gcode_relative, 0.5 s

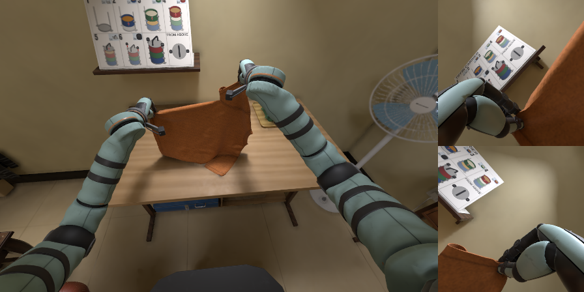R 654 -132 1161, 64 0 -77, 77 0 64, 0, tips 14 32 105, 18 41 105, 4 40 106. L 647 188 1052, 62 0 -79, -79 0 -62, 0, tips 12 -32 104, 19 -43 106, 2 -42 106. Base. Head -5 42. Camera 120 -7 1414, 68 -7 -73, -9 -100 1

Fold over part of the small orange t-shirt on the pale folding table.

T1 G91 G1 X-5.1 Y0.8 Z5.0 A-0.4 B0.9 C0.0 S0.0
T2 G91 G1 X-4.9 Y-0.7 Z4.8 A0.1 B1.1 C0.0 S0.0
